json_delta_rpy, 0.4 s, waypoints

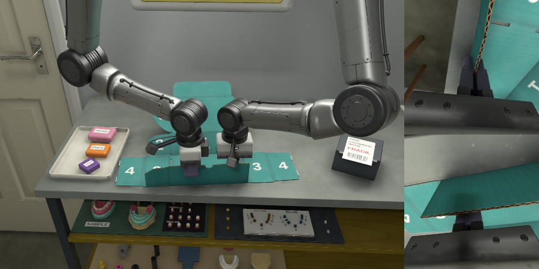R 35 -64 36, 0 0 -100, -10 100 0, 0. L -10 53 55, 1 0 -100, 99 11 1, 3. Base. Camera -780 -22 704, 82 5 -57, 5 -100 0

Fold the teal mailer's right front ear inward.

{"right": {"position": {"x": 23.8, "y": -30.9, "z": 56.4}, "rotation": {"roll": -0.1, "pitch": 0.0, "yaw": 0.0}, "grip": 0.43}, "left": {"position": {"x": 0.2, "y": 0.8, "z": -3.8}, "rotation": {"roll": -0.4, "pitch": -0.4, "yaw": -0.1}, "grip": 0.00}, "base": {"forward": 0.0, "left": -0.2, "turn_left": 0.0}}
